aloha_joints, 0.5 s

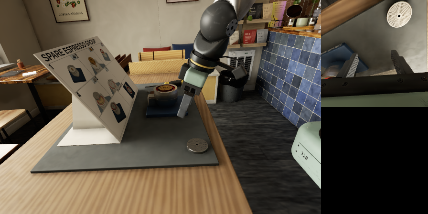R joints -94 -25 -107 139 -65 27 57, 404 -147 937, 30 -12 -95, 33 95 -2, 70. Torso joints 516. Camera 438 290 1166, 8 -88 -46, -100 -5 -7
[-1.635, -0.440, -1.876, 2.425, -1.133, 0.477, 0.995, 0.63, 0.516]

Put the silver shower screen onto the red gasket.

[-1.790, -0.390, -1.917, 2.550, -1.238, 0.388, 1.163, 0.63, 0.516]
